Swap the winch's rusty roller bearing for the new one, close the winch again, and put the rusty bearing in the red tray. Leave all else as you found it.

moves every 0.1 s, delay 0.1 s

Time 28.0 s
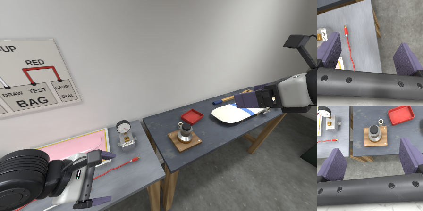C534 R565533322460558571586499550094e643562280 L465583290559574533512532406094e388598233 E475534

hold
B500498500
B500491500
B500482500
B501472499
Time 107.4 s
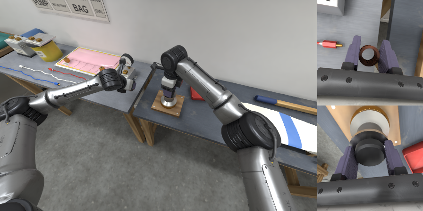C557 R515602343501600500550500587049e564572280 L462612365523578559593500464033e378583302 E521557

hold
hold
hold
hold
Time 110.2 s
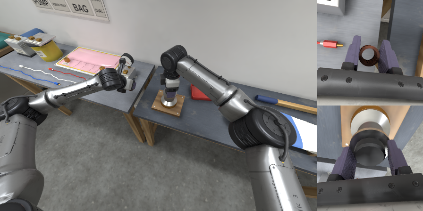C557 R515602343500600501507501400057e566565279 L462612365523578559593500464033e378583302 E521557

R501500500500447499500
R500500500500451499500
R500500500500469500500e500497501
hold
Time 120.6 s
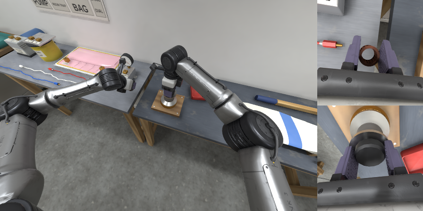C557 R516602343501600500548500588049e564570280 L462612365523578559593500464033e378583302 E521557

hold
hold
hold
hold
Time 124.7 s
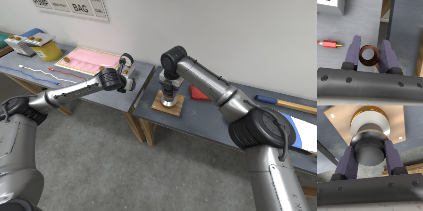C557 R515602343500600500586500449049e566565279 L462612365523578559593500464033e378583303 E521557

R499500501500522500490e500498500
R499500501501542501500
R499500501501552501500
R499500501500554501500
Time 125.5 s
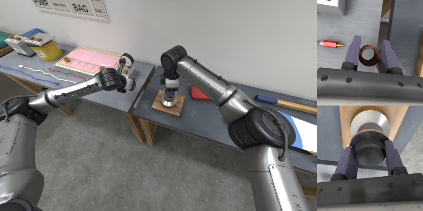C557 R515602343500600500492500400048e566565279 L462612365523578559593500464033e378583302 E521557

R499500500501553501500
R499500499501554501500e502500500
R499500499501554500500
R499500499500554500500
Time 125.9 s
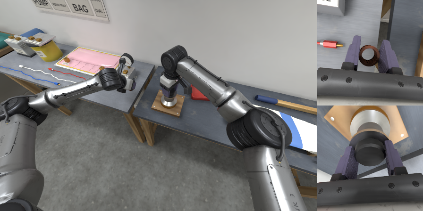C557 R515602343500600500430500429048e565566279 L462612365523578559593500464033e378583302 E521557

R499500499500553500500
R498500499500553500500
R498500498500553500500e501501499
R498500498501554500500
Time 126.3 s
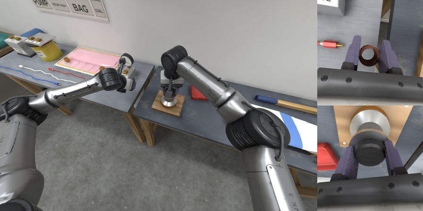C557 R515602344500600500401500511048e565568279 L462612365523578559593500464033e378583302 E521557

R498500499500554500500
R497500499500553501500
R497500499500553501500e499502500
R497500499500551501500
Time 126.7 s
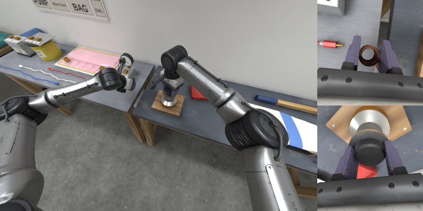C557 R516602344501600501431500573048e565568280 L462611365523578559593500464033e378583303 E521557

R497500499501542501500
R497500500501533501500
R498499500500528501500
R500499500500526501490
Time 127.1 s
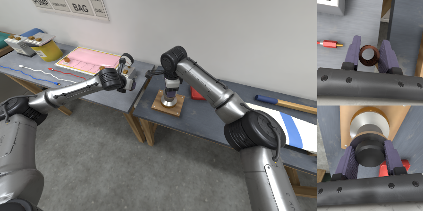C557 R515602343500600501497499600047e565570280 L462612365523578559593500464033e378583303 E521557

R500499500500526501490
R501500500500526500490e500499500
R501500499500517500490
R501500499500508500490
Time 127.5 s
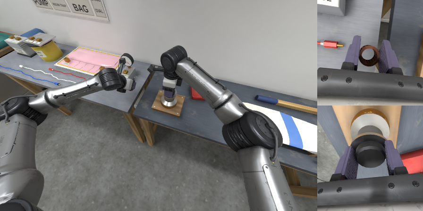C557 R515603343500600501532499595050e564571279 L462612365523578559593500464033e378583302 E521557

R501500499500504500490
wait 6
R500500499500502500517
hold
hold
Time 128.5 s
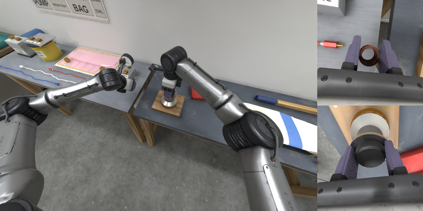C557 R515603343500600501537499593049e565571279 L462612365523578559593500464033e378583302 E521557

hold
hold
hold
R501500500
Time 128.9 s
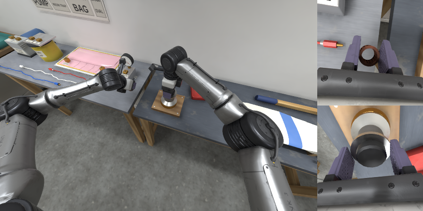C557 R515603343500600501538499592065e565571280 L462612365523578559593500464033e378583302 E521557

hold
R501493500
R501481499500499500500
R508468495505493500500 L507498500
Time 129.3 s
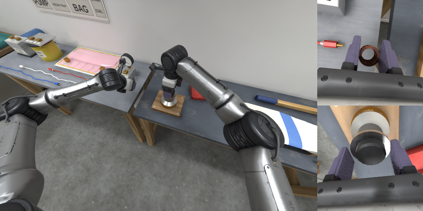C557 R515601343500600501539499592066e565570280 L462612365523578559593500464033e378583302 E521557

R520461487513484500500 L519495501500501500500
R534463478520477499500e561489480 L534492500500503500500
R543471471523473497500 L547489500499505501500
R546480468524472495500 L552488500499507501500
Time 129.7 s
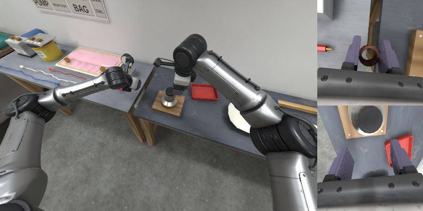C557 R525585336498597523514478596066e580565275 L472609365524578558592500461033e384584306 E521557

R546487467524472493500 L553489500499508500500
R544494467523475491500 L552490500499509500500
R541503469520480491500e552510451 L553490500499510500500
R531509477514486493500 L554491500500509500500
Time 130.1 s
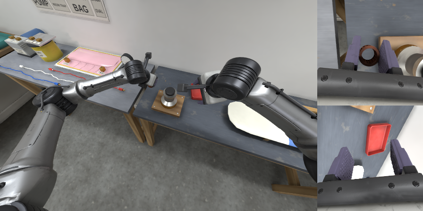C557 R544580322494584554474447581066e608567257 L495605365531579553586500450033e402584316 E521557

R517511487507493496500 L554492500500509500500
R505508496 L553492501500510500500
R501504500 L552494501500510500500
R500501500 L553495500500509500500
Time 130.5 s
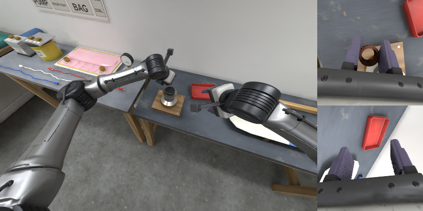C557 R551583317493579561464441572066e619571245 L519601365538580547578500438033e422582321 E521557

L554496499500509499500
L555497500501509499500
L554500501501509499500
L553504500501510499500
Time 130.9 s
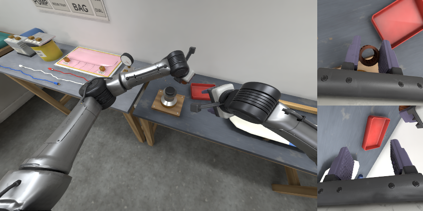C557 R551584317493579561464441573066e619571245 L542600365544579542569500428033e442580322 E521557

L553507500501509498500
L549513500502508498500
L542522500501506499500
L528524500
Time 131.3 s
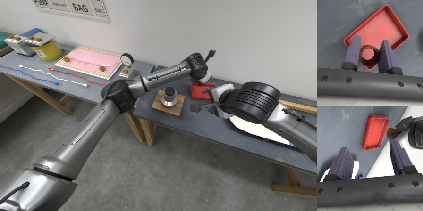C557 R551584317493579561465441573066e619571245 L564604365550578537559500419033e463580318 E521557

L513519500501501499500
L503512501
L499506501500500500500
hold
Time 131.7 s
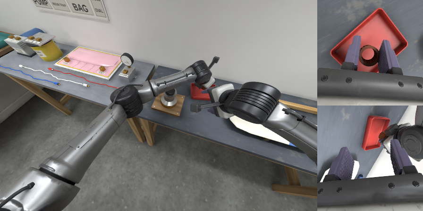C557 R551584317493579561465441573066e619571245 L569611365552577537558500418033e471583315 E521557

hold
hold
hold
L499509501
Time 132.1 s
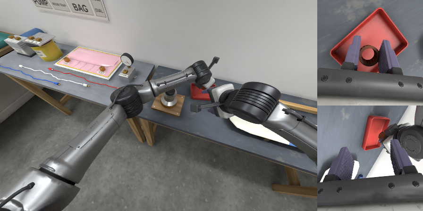C557 R551584317493579561465441573066e619571245 L569611365551578536558500418033e471583315 E521557

L500517501
L500523500
L500523499
L500519500
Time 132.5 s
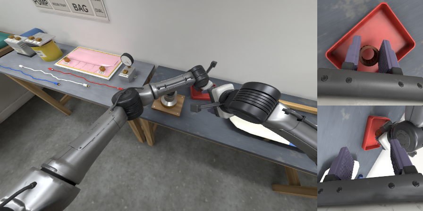C557 R551584317493579561465441573066e619571245 L569619365551578536558500418033e471586314 E521557

L500511500500500500517
L500505500
hold
L500500500
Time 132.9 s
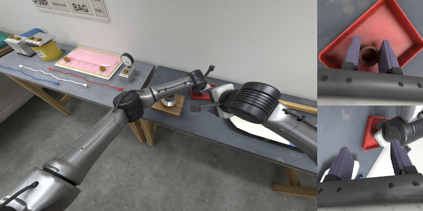C557 R551584317493579561465441573066e619571245 L569623365551578536558500418033e472589313 E521557

hold
hold
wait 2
R500500500500500500528 L500486500500500500540
L498470500500500500540
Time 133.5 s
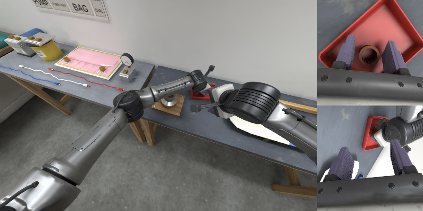C557 R551584317493579561465441573066e619571245 L569623365551578536558500418050e472589313 E521557

L492456501500498500540
L484451501500496501540
L474452501500494501537
L466456500499493500500e468479513
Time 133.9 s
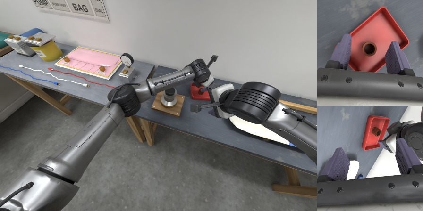C557 R551584317493579561465441573083e619571245 L567609365551578538559500419061e468581317 E521557

L459461500499493500500
L455465501500493500500
L452471501500493500500
L449473500500493500500
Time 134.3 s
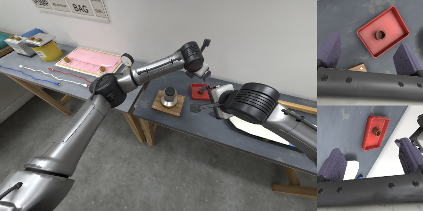C557 R551584317493579561465441572094e619571245 L549589365546578543568500427094e453574322 E521557

L447477500500493500500
L446481500500493500500
L445485500500493500500
L444489500500493500500
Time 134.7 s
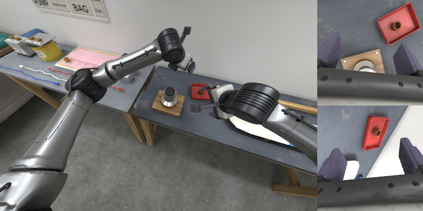C557 R551584317493579561465441572094e619571245 L527579365542577548575500434094e433571324 E521557

L446495500500494500500
L451502500500496500500
L467509500
L484511500499499500500
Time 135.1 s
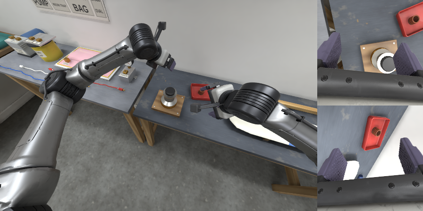C557 R551584317493579561465441572094e619571245 L507576365538577552580500440094e414571321 E521557

L496507500
L499503501
hold
hold
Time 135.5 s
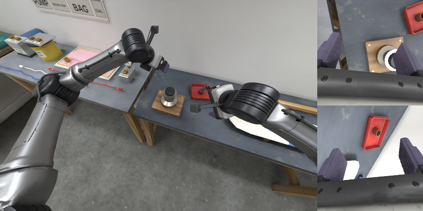C557 R551584317493579561465441573094e619571245 L500579365538577552581500441094e409573320 E521557

hold
hold
hold
hold
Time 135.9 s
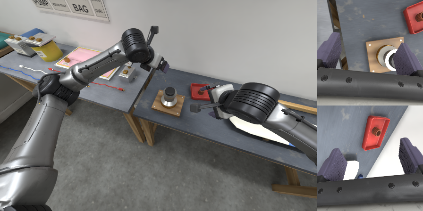C557 R551584317493579561465441573094e619571245 L500579365537577552581500441094e410573320 E521557

hold
hold
hold
hold
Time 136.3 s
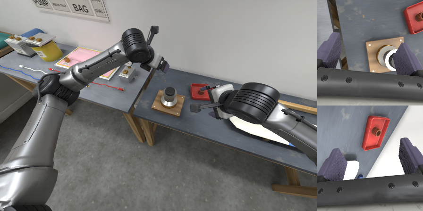C557 R551584317493579561465441573094e619571245 L500579365537577552581500441094e410573320 E521557

done
